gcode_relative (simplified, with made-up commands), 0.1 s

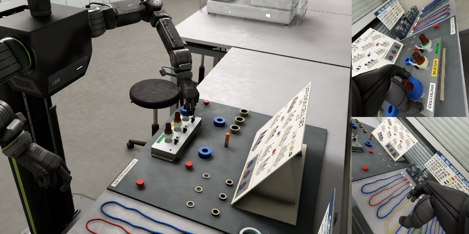R 362 -370 1026, 0 0 -100, 97 26 0, 42, tips 13 12 105, 20 66 105, 5 67 105, -8 33 55, -18 33 50. L 428 287 891, -3 3 -100, -74 67 4, 55, tips 13 -6 105, 20 -73 105, 5 -73 105, -8 -33 56, -18 -33 50. Base. Camera 858 -802 1602, -33 77 -54, 91 41 3

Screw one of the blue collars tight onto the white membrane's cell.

T1 G91 G1 X0.0 Y0.0 Z0.0 A0.0 B0.0 C0.0 S42.2
T2 G91 G1 X0.3 Y-0.6 Z-0.7 A0.0 B-0.4 C9.9 S54.7
